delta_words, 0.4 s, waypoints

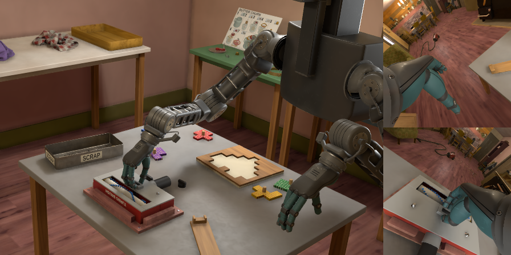R -126 872 1550, 0 100 -2, -74 -2 -67, 18, tips 15 31 124, 24 64 125, 7 64 125, -10 43 55. L 303 684 1096, 0 100 0, 84 0 54, 96, tips 15 12 123, 21 -106 124, 4 -106 125, -13 -107 122. Base. Camera 947, 2 39 92, 100 -6 0

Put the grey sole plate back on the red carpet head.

R up 1 away 1 tipaway 0 open 2t500498500i500502500m500502500r500500500 L right 0
